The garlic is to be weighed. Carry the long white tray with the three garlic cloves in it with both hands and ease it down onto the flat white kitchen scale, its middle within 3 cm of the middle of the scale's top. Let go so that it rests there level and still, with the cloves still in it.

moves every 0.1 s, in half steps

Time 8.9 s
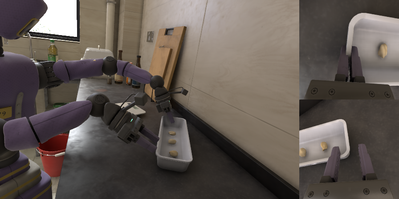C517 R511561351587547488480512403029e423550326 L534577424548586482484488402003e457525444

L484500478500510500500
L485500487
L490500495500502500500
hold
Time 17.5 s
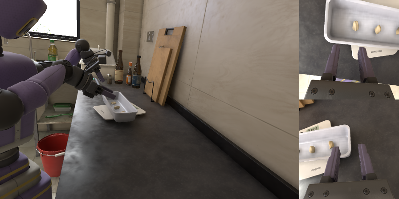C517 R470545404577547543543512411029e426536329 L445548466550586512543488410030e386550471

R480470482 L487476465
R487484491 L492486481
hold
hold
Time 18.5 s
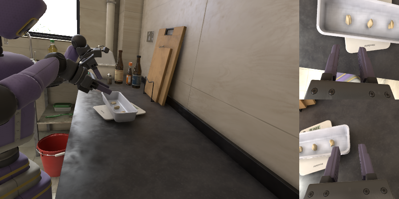C517 R467541401577547543543512410029e426533327 L443545461550586512543488410030e388547472

hold
hold
hold
hold
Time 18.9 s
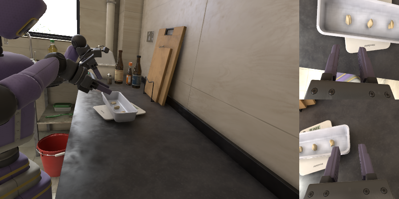C517 R467541401577547543543512410029e426533327 L443545461550586512543488410030e388547472

hold
hold
hold
hold
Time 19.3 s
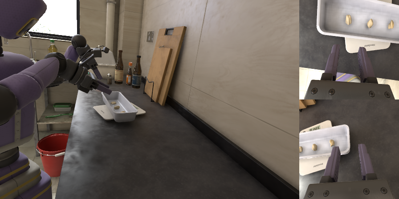C517 R467541401577547543543512410029e426533327 L443545461550586512543488410030e388547472

done
